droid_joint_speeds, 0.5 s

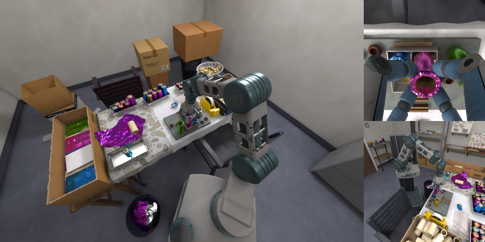R joints 7 -58 28 98 0 54 -42, 480 293 130, 0 0 -100, -5 100 0, 35, tips 0 -26 157, 28 0 157, 0 28 157, -26 0 157. Torso joints 543. Base. Head 19 54. Camera 9 186 765, 56 19 -81, 32 -95 0

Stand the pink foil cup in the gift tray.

[0.00, 0.00, 0.08, 0.03, 0.00, -0.11, 0.00, 0.88, 0.000, 0.000, 0.000, -0.002, 0.002, 0.000, 0.000, 0.000, 0.000, 0.000, 0.002, 0.000, 0.000, 0.000, 0.000, 0.000, 0.00, 0.00]
